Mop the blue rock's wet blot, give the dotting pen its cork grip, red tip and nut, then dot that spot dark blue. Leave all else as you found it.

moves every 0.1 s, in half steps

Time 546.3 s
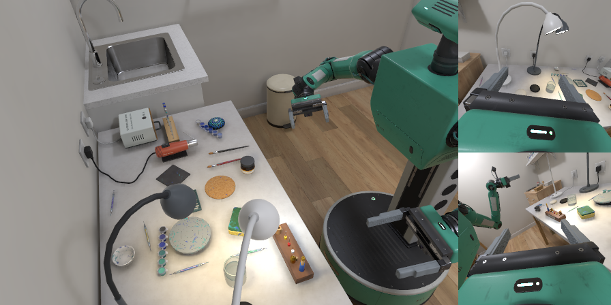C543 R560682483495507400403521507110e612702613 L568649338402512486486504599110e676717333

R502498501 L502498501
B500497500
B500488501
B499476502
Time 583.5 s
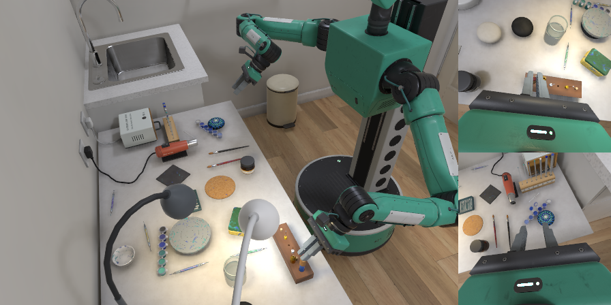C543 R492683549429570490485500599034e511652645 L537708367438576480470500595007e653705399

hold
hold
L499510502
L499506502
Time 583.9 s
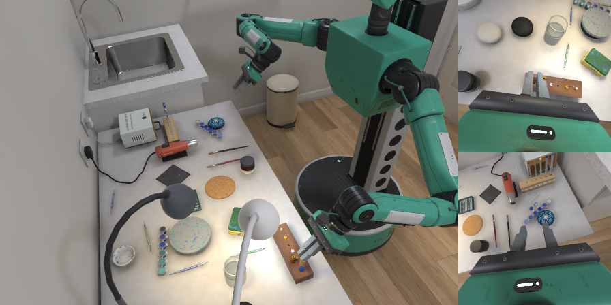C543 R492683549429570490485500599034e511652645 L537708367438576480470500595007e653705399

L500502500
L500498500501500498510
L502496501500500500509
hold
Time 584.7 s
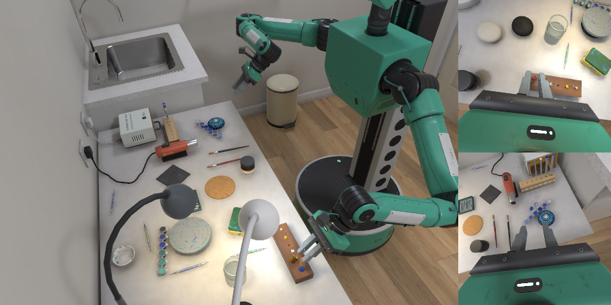C543 R492683549429570490485500599034e511652645 L538708368439577480470500595016e653704399

L529492514
L535496519498500504505
L529502522495498511500
L519510526493496519500
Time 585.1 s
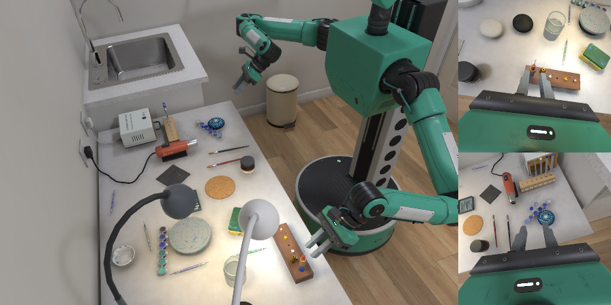C543 R492683549429570490485500599034e511652645 L544708371435573478469501595021e661706401

L508518530491494524500
L500524533489494528500
L496526533488494530500
L495522529489494528500
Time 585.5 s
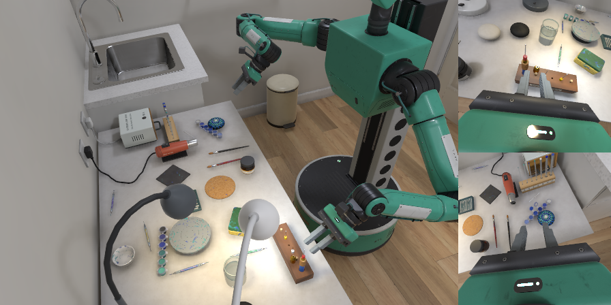C543 R492683549429570490485500599034e511652645 L543713377423557471465501594021e668718412

L492518518493496519500
L489514506
hold
hold
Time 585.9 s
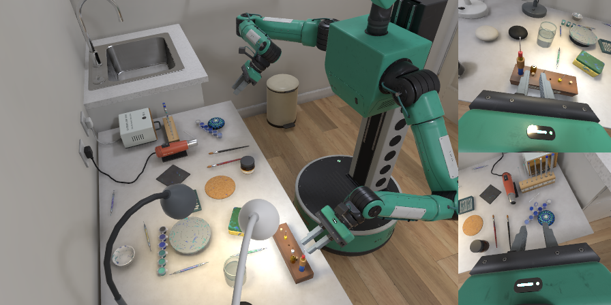C543 R492683549429570490485500599034e511652645 L542716379420552468463500593021e668724418

hold
L495504497500498500500
L486514493
L472524489500496500500
L467528487500496500500
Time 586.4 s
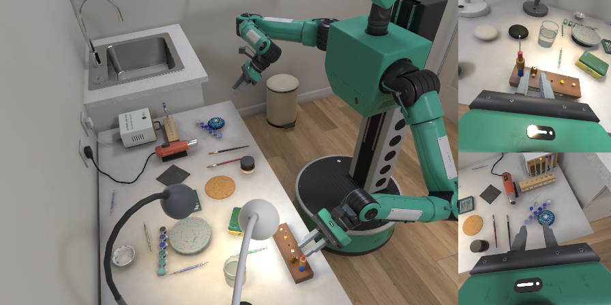C543 R492683549429570490485500599034e511652645 L539718378421552468462500593021e665725418

L469528486500496500500
L476520489
L486512493
L492506498
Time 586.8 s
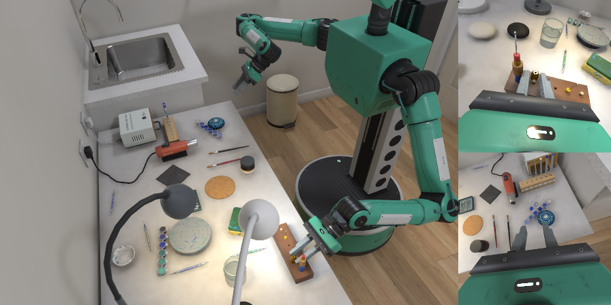C543 R492683549429570490485500599034e511652645 L533724375421552466460500592021e660727419

hold
L500500500
hold
hold
L502496501500500500478
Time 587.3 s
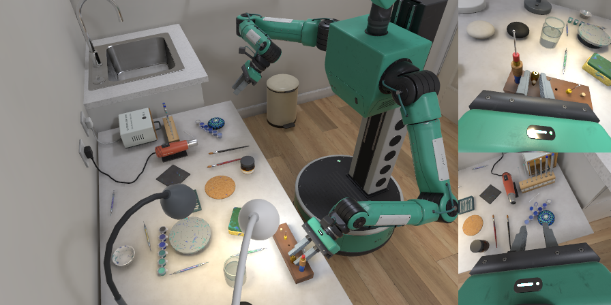C543 R492683549429570490485500599034e511652645 L532725374421552466460500592021e659727419

hold
hold
L501498503
L501496503
L501490503
